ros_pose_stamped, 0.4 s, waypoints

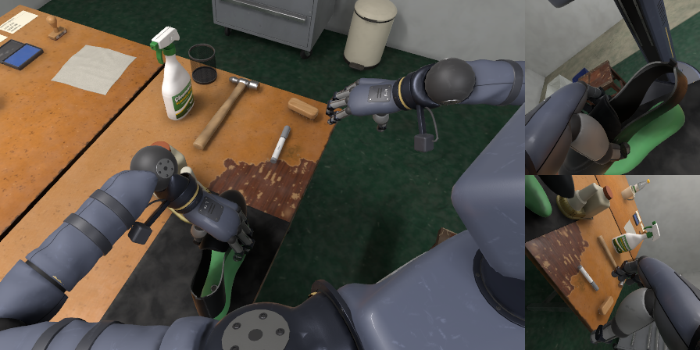R 468 -141 247, 33 -17 -93, 53 84 4, 90, tips 15 -6 125, 21 99 126, 4 100 126, -13 100 122, -28 99 105. L 335 207 149, -3 1 -100, 60 80 0, 57, tips 16 -11 124, 21 -82 126, 4 -83 125, -12 -79 122, -28 -80 109. Camera 25 256 830, 53 -23 -81, -35 -93 3
right_pose: {position: {x: 0.4681, y: -0.1410, z: 0.2472}, orientation: {x: 0.276, y: 0.942, z: -0.036, w: 0.188}}
right_gripper: {position: 0.0902}
right_thumb: {thumb_x: 0.0151, thumb_y: -0.0057, thumb_z: 0.1245}
right_index: {index_x: 0.0207, index_y: 0.0994, index_z: 0.1259}
right_middle: {middle_x: 0.0044, middle_y: 0.0996, middle_z: 0.1256}
right_ring: {ring_x: -0.0126, ring_y: 0.0998, ring_z: 0.1218}
right_little: {little_x: -0.0278, little_y: 0.0991, little_z: 0.1052}
left_pose: {position: {x: 0.3351, y: 0.2067, z: 0.1489}, orientation: {x: -0.315, y: -0.949, z: -0.003, w: 0.015}}
left_gripper: {position: 0.0565}
left_thumb: {thumb_x: 0.0155, thumb_y: -0.0108, thumb_z: 0.1245}
left_index: {index_x: 0.0208, index_y: -0.0816, index_z: 0.1256}
left_middle: {middle_x: 0.0041, middle_y: -0.0830, middle_z: 0.1253}
left_ring: {ring_x: -0.0123, ring_y: -0.0791, ring_z: 0.1222}
left_little: {little_x: -0.0278, little_y: -0.0804, little_z: 0.1095}

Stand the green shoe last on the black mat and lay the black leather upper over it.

right_pose: {position: {x: 0.4684, y: -0.1410, z: 0.2470}, orientation: {x: 0.276, y: 0.942, z: -0.036, w: 0.188}}
right_gripper: {position: 0.0908}
right_index: {index_x: 0.0206, index_y: 0.0993, index_z: 0.1259}
right_middle: {middle_x: 0.0044, middle_y: 0.0998, middle_z: 0.1256}
right_little: {little_x: -0.0277, little_y: 0.0993, little_z: 0.1051}
left_pose: {position: {x: 0.3348, y: 0.2053, z: 0.1216}, orientation: {x: -0.328, y: -0.939, z: -0.016, w: 0.100}}
left_gripper: {position: 0.0780}
left_thumb: {thumb_x: 0.0152, thumb_y: 0.0000, thumb_z: 0.1245}
left_index: {index_x: 0.0208, index_y: -0.0926, index_z: 0.1256}
left_middle: {middle_x: 0.0041, middle_y: -0.0920, middle_z: 0.1252}
left_ring: {ring_x: -0.0124, ring_y: -0.0946, ring_z: 0.1214}
left_little: {little_x: -0.0278, little_y: -0.0944, little_z: 0.1075}
